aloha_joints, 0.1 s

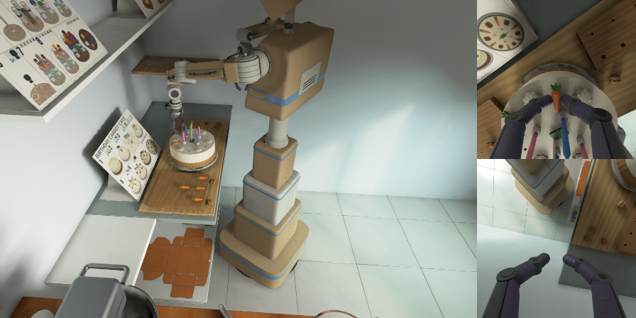R joints 87 23 -95 104 -84 -5 127, 359 -177 1110, 1 0 -100, 72 69 1, 19, tips 0 -18 146, 0 17 146. L joints 78 16 -114 51 -61 8 -138, 469 265 988, 0 0 -100, 4 -100 0, 10, tips 0 13 146, 0 -13 147. Torso joints 743. Base. Camera -593 1195 1893, 45 -64 -62, -80 -59 3
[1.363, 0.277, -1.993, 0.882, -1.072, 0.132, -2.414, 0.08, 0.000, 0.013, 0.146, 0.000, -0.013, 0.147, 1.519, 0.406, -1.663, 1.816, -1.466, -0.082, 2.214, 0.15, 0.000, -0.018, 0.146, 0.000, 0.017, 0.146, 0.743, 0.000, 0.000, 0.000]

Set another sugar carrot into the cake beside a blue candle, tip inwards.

[1.349, 0.265, -2.001, 0.854, -1.060, 0.140, -2.424, 0.00, 0.000, 0.010, 0.145, 0.000, -0.008, 0.145, 1.519, 0.407, -1.663, 1.816, -1.466, -0.081, 2.214, 0.15, 0.000, -0.018, 0.146, 0.000, 0.017, 0.146, 0.743, 0.000, 0.000, 0.000]
